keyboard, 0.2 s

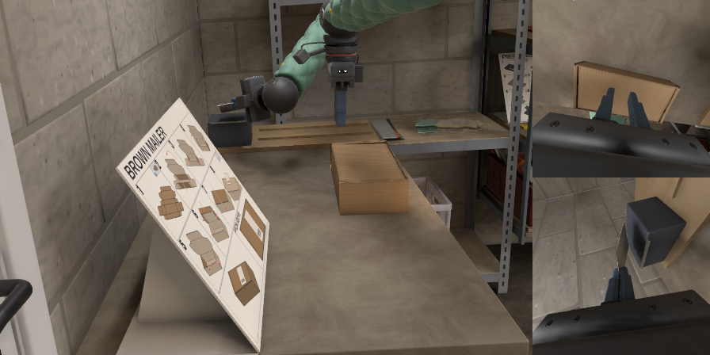R -100 312 1563, -56 21 80, 12 98 -17, 0. L 138 290 1215, -4 100 0, 5 0 100, 25. Base. Camera 463, -2 32 95, 100 6 0

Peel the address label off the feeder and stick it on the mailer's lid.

R> d10 s7 q2 x1
